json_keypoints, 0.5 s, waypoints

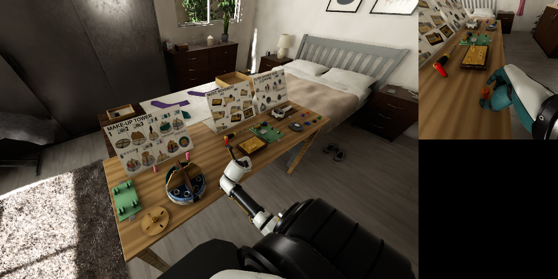R 405 -478 68, 56 -12 -82, -20 -98 0, 26, tips 15 18 125, 15 75 125, 6 43 74, -10 41 66, -21 39 60. Base. Head -34 43. Camera 59 -52 741, 60 -41 -68, -56 -83 0
{"arm": {"points": [337.5, -464.3, 166.2, 409.7, -455.9, 68.0, 400.5, -500.9, 68.1], "thumb": [15.2, 18.2, 124.7], "index": [15.5, 74.8, 125.3], "middle": [6.1, 43.4, 74.3], "ring": [-9.6, 40.6, 65.9], "little": [-21.0, 38.6, 59.8]}, "base": [0.0, 0.0, 0.000], "head": [-0.600, 0.749]}

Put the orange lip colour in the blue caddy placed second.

{"arm": {"points": [337.5, -464.7, 164.4, 408.9, -460.8, 66.2, 401.4, -496.9, 66.3], "thumb": [15.2, 25.2, 124.7], "index": [15.5, 70.8, 125.3], "middle": [6.6, 43.5, 74.3], "little": [-20.8, 38.6, 59.8]}, "base": [-0.1, -0.1, 0.000]}
